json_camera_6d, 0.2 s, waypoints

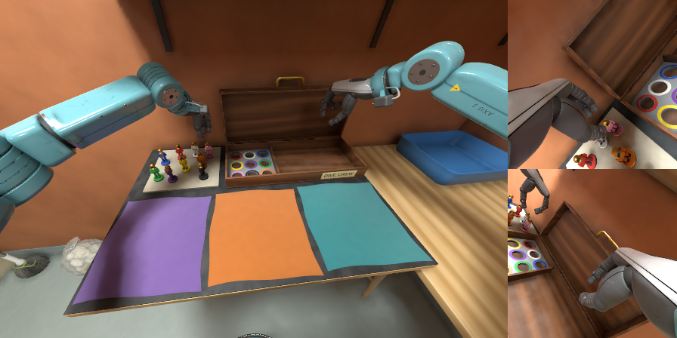R 218 -154 500, -16 53 83, -52 -76 38, 11, tips 15 28 124, 16 65 125, 7 44 74. L -166 -122 571, 1 67 74, -12 74 -66, 28, tips 15 -26 124, 21 -68 126, 4 -68 125. Base. Head -3 43. Camera 427, 0 -73 -68
{"right": {"position": [0.218, -0.154, 0.500], "rotation": [-0.838, 0.373, -0.398, -0.522, -0.762, 0.383], "gripper": 0.011, "thumb": [0.015, 0.028, 0.124], "index": [0.016, 0.065, 0.125], "middle": [0.007, 0.044, 0.074]}, "left": {"position": [-0.166, -0.122, 0.571], "rotation": [0.992, 0.082, -0.092, -0.122, 0.740, -0.662], "gripper": 0.028, "thumb": [0.015, -0.026, 0.124], "index": [0.021, -0.068, 0.126], "middle": [0.004, -0.068, 0.125]}, "base": [0.000, 0.000, 0.000], "head": [-0.051, 0.750]}

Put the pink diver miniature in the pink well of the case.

{"right": {"position": [0.219, -0.154, 0.500], "rotation": [-0.838, 0.373, -0.399, -0.522, -0.763, 0.383], "gripper": 0.011, "thumb": [0.015, 0.028, 0.124], "index": [0.015, 0.064, 0.125], "middle": [0.007, 0.044, 0.073]}, "left": {"position": [-0.169, -0.119, 0.592], "rotation": [0.993, 0.081, -0.090, -0.120, 0.742, -0.660], "gripper": 0.028, "thumb": [0.015, -0.025, 0.125], "index": [0.021, -0.068, 0.126], "middle": [0.004, -0.068, 0.125]}, "base": [0.000, 0.000, 0.000], "head": [-0.051, 0.747]}
